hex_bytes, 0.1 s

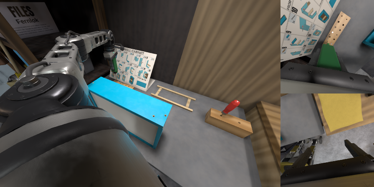R 456 205 -129, 1 100 -1, 82 -1 -57, 110. L -202 349 662, 1 100 4, -23 4 -97, 42. Base. Head 50 44. Camera 543, 0 70 72, 100 0 0

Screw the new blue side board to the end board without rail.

80080080080080080000C7FC7F87F0800800800B6B800800800800800
